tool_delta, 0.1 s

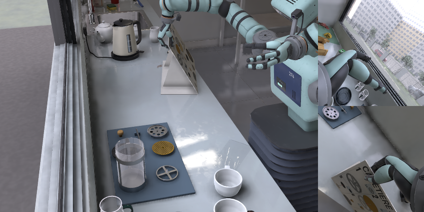R 44 639 1607, 49 87 10, -85 50 -18, 0, tips 14 35 104, 17 49 105, 3 46 105. L 222 355 828, -98 9 16, 15 -3 99, 81, tips 13 10 103, 18 -89 104, 3 -89 105. Base. Camera 889, -1 52 85, 100 2 0

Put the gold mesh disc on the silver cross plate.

R500500500500500500503t500498499i500502499m500502500 L500500500 B500500500
